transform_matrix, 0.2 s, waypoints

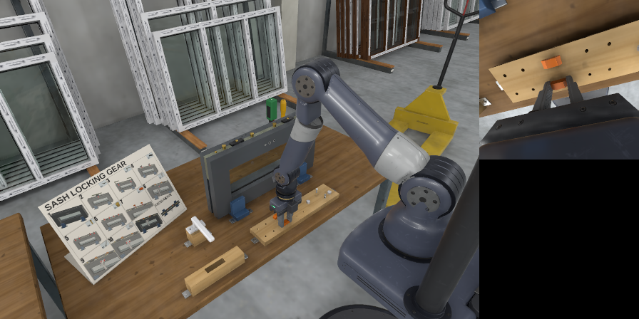R 445 81 774, -1 0 -100, 1 -100 0, 31. Base. Camera -145 659 1629, 68 -46 -57, -59 -81 -6
matrix: 1.000 0.011 -0.007 0.445 0.011 -1.000 -0.002 0.081 -0.007 0.002 -1.000 0.774; gripper: 0.031
base: 0.000 0.000 0.000

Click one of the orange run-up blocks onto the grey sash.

matrix: 1.000 0.011 -0.005 0.445 0.011 -1.000 -0.001 0.081 -0.005 0.001 -1.000 0.781; gripper: 0.001
